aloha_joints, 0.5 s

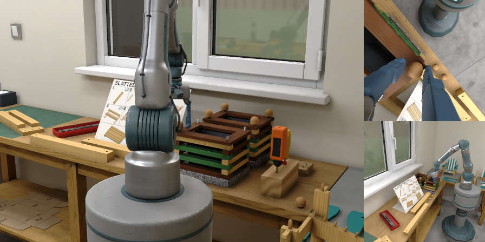R joints -7 14 123 -1 43 -6, 450 50 187, 0 -1 -100, -23 97 -1, 43. Torso joints 133. Base. Camera -1107 -351 647, 94 22 -27, 23 -97 0
[-0.121, 0.244, 2.146, -0.009, 0.752, -0.108, 0.48, 0.133, 0.000, 0.000, 0.000]

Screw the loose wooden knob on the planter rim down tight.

[-0.081, 0.215, 2.188, -0.001, 0.742, -1.373, 0.48, 0.133, 0.000, 0.000, 0.000]
